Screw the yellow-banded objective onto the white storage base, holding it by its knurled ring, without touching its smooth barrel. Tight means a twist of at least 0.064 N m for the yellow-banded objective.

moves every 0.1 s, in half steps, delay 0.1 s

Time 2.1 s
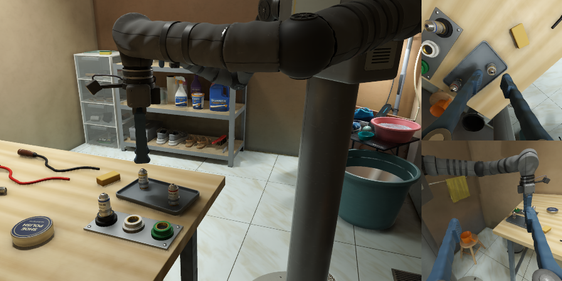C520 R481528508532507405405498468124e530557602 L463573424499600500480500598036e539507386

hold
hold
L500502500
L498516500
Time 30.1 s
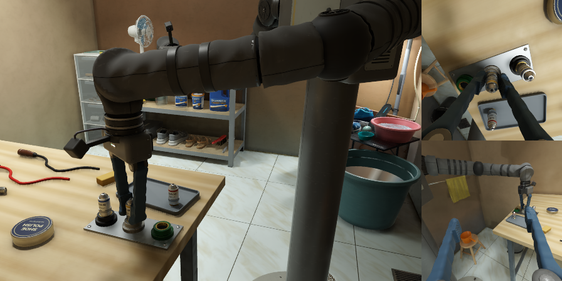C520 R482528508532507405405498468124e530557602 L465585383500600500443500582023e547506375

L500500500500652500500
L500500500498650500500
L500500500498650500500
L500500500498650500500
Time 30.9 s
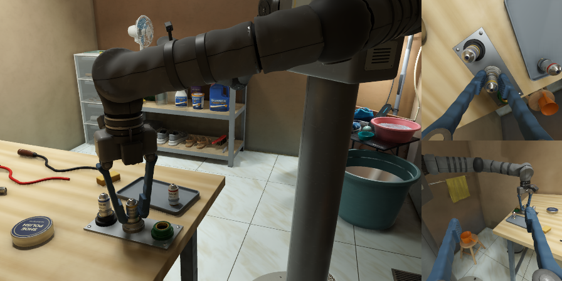C520 R482528508532507405405498468124e530557602 L465585383500600500593500538023e546500375

L500500500498652500500
L500500500498642500500e497494503
L500500500498600500500
L500500500500552498500
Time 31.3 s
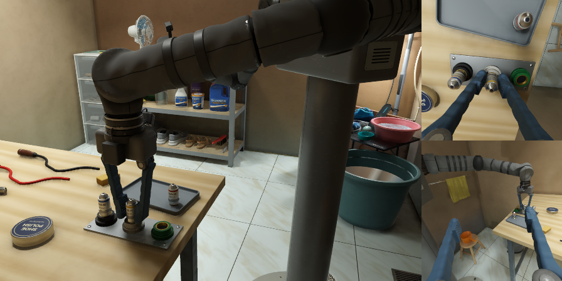C520 R481528508532507405405498468124e530557602 L465585383500600500587500452023e545497375

hold
L500500500500504500500
hold
hold
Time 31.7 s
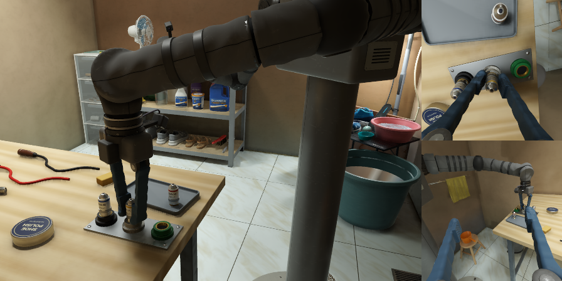C520 R481528508532507405405498468124e530557602 L465585383500600500574500433023e545498376

hold
L500500500500500500510
L500500500500500500509
hold
hold
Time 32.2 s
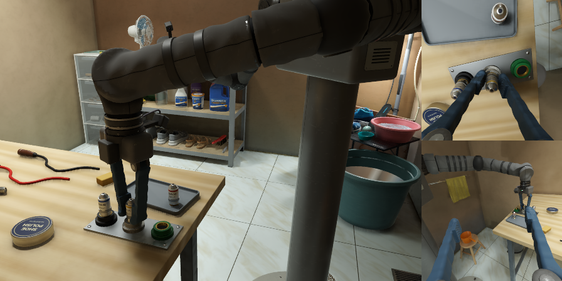C520 R482528508532507405405498468124e530557602 L465585383500600500574500433030e545498375

L500500500500492500500
L500500500500450500500
L500500500500402500500
L500500500500368500500
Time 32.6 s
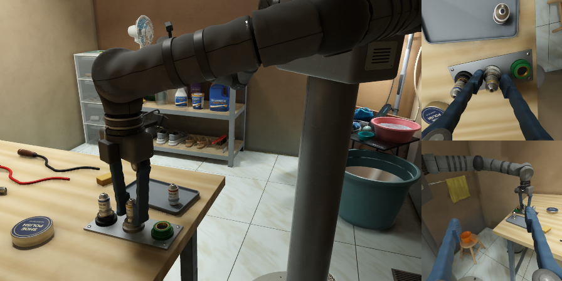C520 R482528508532507405405498468124e530557602 L465585383500600500579500438033e545498375

L500500500500354500500
L500500500500352500500
L500500500500350500500
L500500500500350500500
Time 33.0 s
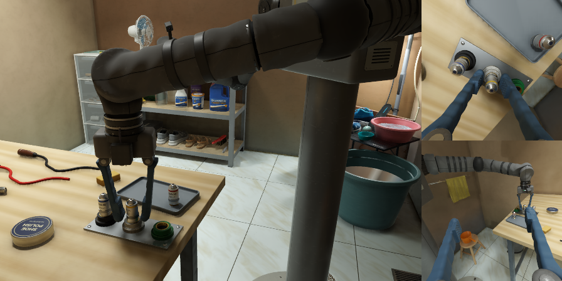C520 R482528508532507405405498468124e530557602 L465585383500600500599500515032e546499376

L500502500500350500500
L500500500500352502500
L500500500500352502500e507522497
L500500500500352500500e506524499
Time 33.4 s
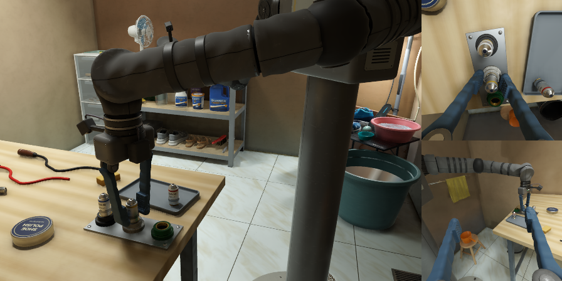C520 R481528508532507405405498468124e530557602 L465586383500600500551500586032e546502375

L500502500500350500500
L500500500500350500500
L500500500500350500500
L500500500500350500500
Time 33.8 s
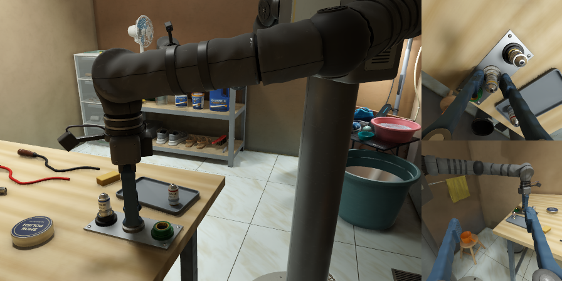C520 R481528508532507405405498468124e530557602 L465586383500600500466500594032e547506375

L500500500500350500500
L500500500500352500500
L500500500500352500500
L500500500500352500500
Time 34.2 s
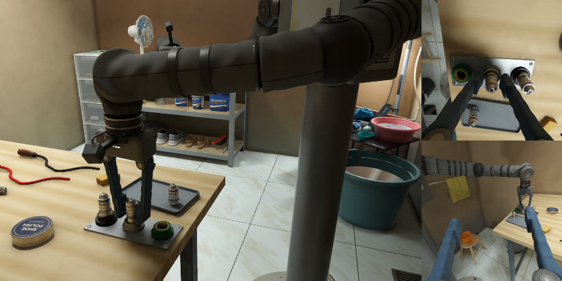C520 R482528508532507405405498468124e530557602 L465585383500600500405500532032e548509376

L500502500500358500488e502528509
L500500500498400500500
L502502500500446500500
L500500500500484500500
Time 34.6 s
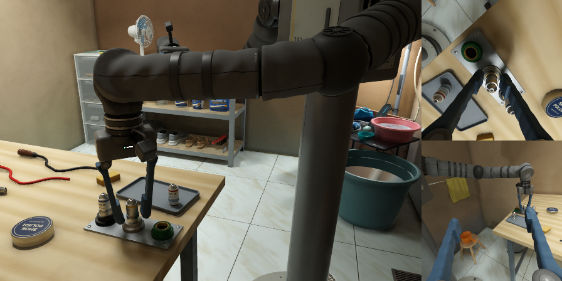C520 R482528508532507405405498468124e530557602 L465586383500600500412500453032e548513377

L500500500
hold
L500500500500508500496
L500500500500550500500
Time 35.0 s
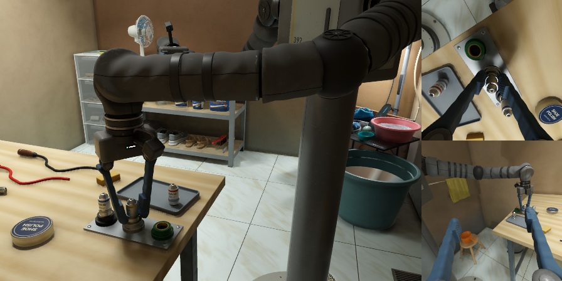C520 R481528508532507405405498468124e530557602 L465585383500600500415500447023e548513377

L500500500500596500500
L500500500500632498500
L500500500498644500500
L500500500498648500500
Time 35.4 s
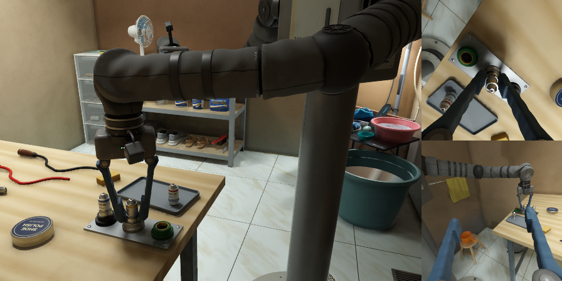C520 R482528508532507405405498468124e530557602 L465585383500600500401500489023e548511376

L500500500500650500500
L500500500500650498500
L500500500500648500500
L500500500500648500500
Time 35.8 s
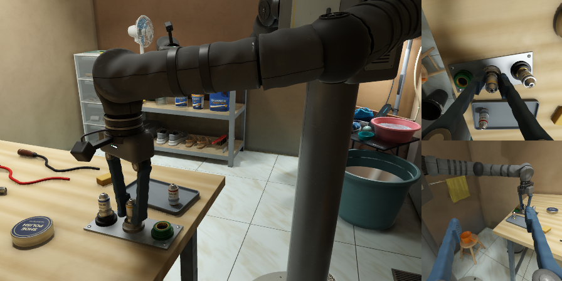C520 R482528508532507405405498468124e530557602 L465586383500600500428500570023e547507376

L500500500500648500500
L500500500500648500500e498488500
L500500500500648500500
L500500500500648500500
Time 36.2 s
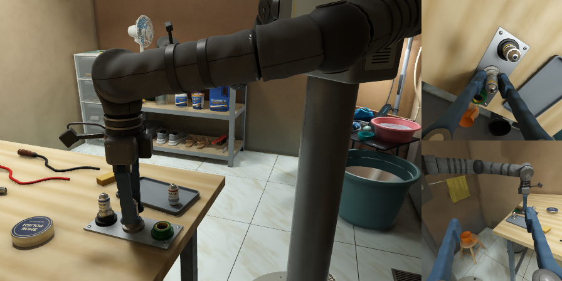C520 R482528508532507405405498468124e530557602 L465586383500600500508500600023e547503375

L500500500500650500500
L500500500500650500500
L500500500500650500500
L500500500500648500500
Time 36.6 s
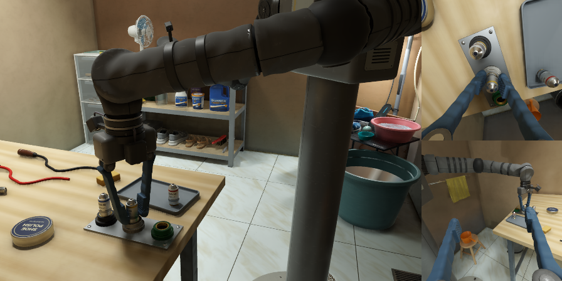C520 R482528508532507405405498468124e530557602 L465586383500600500582500557023e546501375

L500500500500646500500
L500500500500632500500
L500500500500616500500
L500500500500590500500
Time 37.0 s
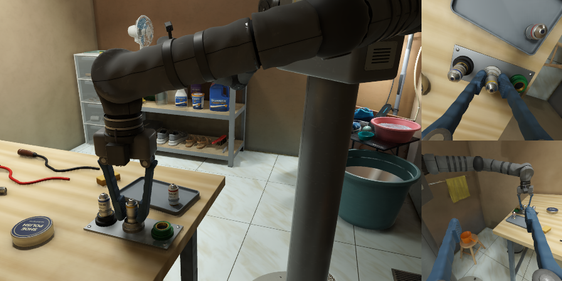C520 R482528508532507405405498468124e530557602 L465586383500600500597500475023e545498376

L500500500500568500500
L500500500500542500500
hold
hold
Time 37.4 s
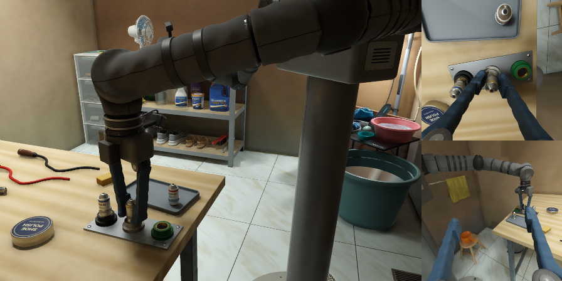C520 R482528508532507405405498468124e530557602 L465586383500600500576500435023e545497376

hold
hold
L500500500500500500513
hold
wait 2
